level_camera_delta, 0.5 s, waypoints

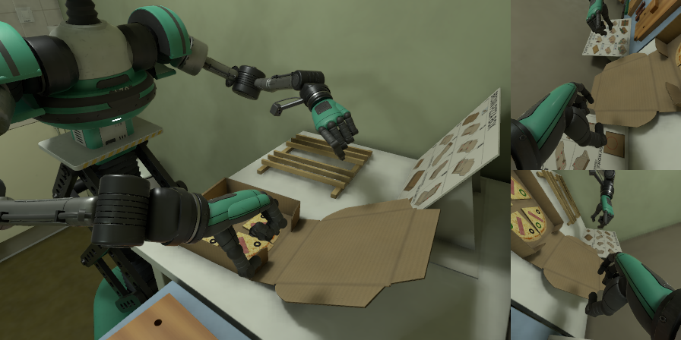R 9 335 344, 56 83 -6, 52 -29 80, 25, tips 16 19 107, 16 75 108, 6 43 73, -10 40 65, -22 39 58. L 179 342 628, 44 81 -38, 15 35 92, 28, tips 16 -18 107, 15 -78 111, 6 -43 74, -10 -40 66, -22 -39 59. Base. Camera 1317, -2 50 86, 100 4 0

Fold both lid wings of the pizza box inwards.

R531489505487488479504t500497500i500503500m500500501r500500502l500500502 L519485478494532473502t500502500i500501496m500500500r500500500l500500499 B500500500
